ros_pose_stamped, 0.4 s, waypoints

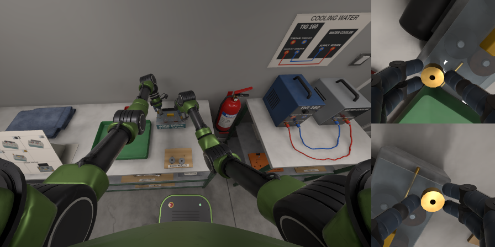R 649 24 961, -8 -5 -100, -81 -58 9, 25, tips 0 -24 146, 12 19 147, -12 18 147. L 695 190 963, 7 5 -100, -84 -54 -9, 24, tips 0 22 146, 12 -20 147, -12 -19 147. Base. Head 0 57. Camera 106 1 1724, 54 0 -84, 0 -100 0
right_pose: {position: {x: 0.6490, y: 0.0241, z: 0.9609}, orientation: {x: 0.888, y: -0.458, z: -0.022, w: 0.040}}
right_gripper: {position: 0.0255}
right_thumb: {thumb_x: 0.0000, thumb_y: -0.0240, thumb_z: 0.1456}
right_index: {index_x: 0.0115, index_y: 0.0191, index_z: 0.1465}
right_middle: {middle_x: -0.0115, middle_y: 0.0182, middle_z: 0.1468}
left_pose: {position: {x: 0.6952, y: 0.1902, z: 0.9627}, orientation: {x: -0.877, y: 0.478, z: -0.021, w: 0.039}}
left_gripper: {position: 0.0239}
left_thumb: {thumb_x: 0.0000, thumb_y: 0.0216, thumb_z: 0.1459}
left_index: {index_x: 0.0115, index_y: -0.0199, index_z: 0.1469}
left_middle: {middle_x: -0.0115, middle_y: -0.0189, middle_z: 0.1470}
base: {forward: 0.0000, left: 0.0000, turn_left: 0.000}
head: {pan: 0.001, tilt: 0.996}

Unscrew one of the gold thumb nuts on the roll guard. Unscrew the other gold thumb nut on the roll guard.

right_pose: {position: {x: 0.6489, y: 0.0250, z: 0.9607}, orientation: {x: 0.973, y: -0.225, z: -0.011, w: 0.046}}
right_gripper: {position: 0.0047}
right_thumb: {thumb_x: 0.0000, thumb_y: -0.0156, thumb_z: 0.1431}
right_index: {index_x: 0.0115, index_y: 0.0148, index_z: 0.1450}
right_middle: {middle_x: -0.0115, middle_y: 0.0126, middle_z: 0.1449}
left_pose: {position: {x: 0.6955, y: 0.1905, z: 0.9624}, orientation: {x: -0.877, y: 0.478, z: -0.020, w: 0.041}}
left_gripper: {position: 0.0043}
left_thumb: {thumb_x: 0.0000, thumb_y: 0.0123, thumb_z: 0.1428}
left_index: {index_x: 0.0115, index_y: -0.0119, index_z: 0.1448}
left_middle: {middle_x: -0.0115, middle_y: -0.0116, middle_z: 0.1450}
base: {forward: 0.0000, left: -0.0001, turn_left: 0.000}
head: {pan: -0.002, tilt: 0.994}
